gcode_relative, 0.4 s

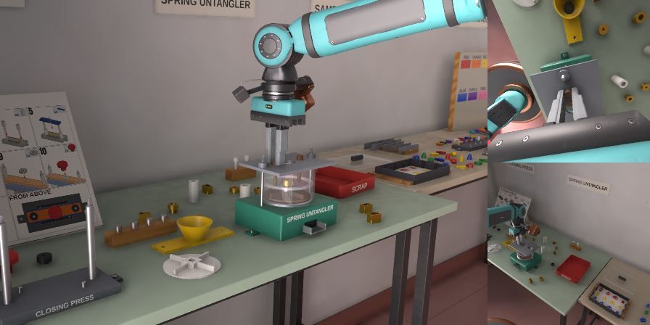R 545 164 149, -1 0 -100, 100 -4 -1, 13. Camera -207 982 396, 70 -68 -23, -69 -72 2

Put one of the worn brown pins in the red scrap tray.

G91 G1 X1.3 Y-6.0 Z55.3 A0.0 B0.0 C0.0 S11.3
